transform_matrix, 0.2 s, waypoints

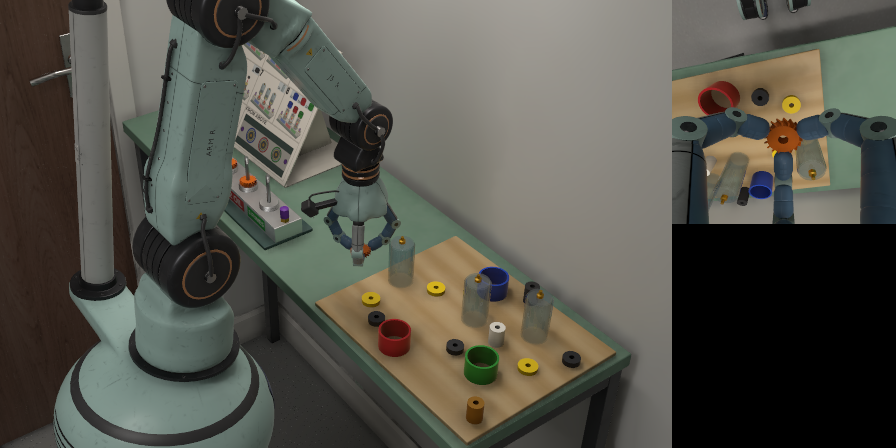R 291 11 985, -1 -1 -100, 64 76 -2, 28, tips 0 -23 132, 19 10 132, -19 11 131. Base. Camera -465 -1045 1991, 45 67 -59, 83 -56 -1
matrix: -0.764 0.645 -0.008 0.291 0.645 0.764 -0.015 0.011 -0.003 -0.016 -1.000 0.985; gripper: 0.028; thumb: 0.000 -0.023 0.132; index: 0.019 0.010 0.132; middle: -0.019 0.011 0.131
base: 0.000 0.000 0.000

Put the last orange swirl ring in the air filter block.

matrix: -0.792 0.611 -0.010 0.292 0.611 0.792 -0.003 0.067 0.006 -0.008 -1.000 0.984; gripper: 0.013; thumb: 0.000 -0.020 0.131; index: 0.014 0.007 0.129; middle: -0.014 0.008 0.128
